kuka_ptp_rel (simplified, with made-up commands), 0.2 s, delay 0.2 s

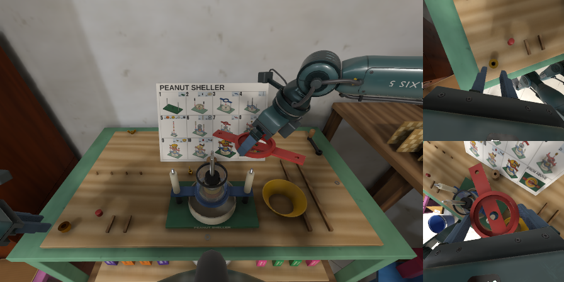R joints 112 45 -108 110 -80 59 17, 475 -113 247, 24 33 -91, 72 -69 -6, 102. L joints 100 108 -118 120 -94 51 -21, 333 434 94, 37 -21 -91, -52 -86 -1, 29. Torso joints 372. Base. Head 0 40. Camera 114 0 549, 77 0 -64, 0 -100 0

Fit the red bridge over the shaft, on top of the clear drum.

R: PTP_REL {A1 0.23, A2 -3.34, A3 1.87, A4 -1.34, A5 3.59, A6 -0.02, A7 -6.42}
R: GRIP(100.6)
L: PTP_REL {A1 -0.02, A2 -0.02, A3 -0.06, A4 -0.03, A5 -0.01, A6 -0.08, A7 -0.02}
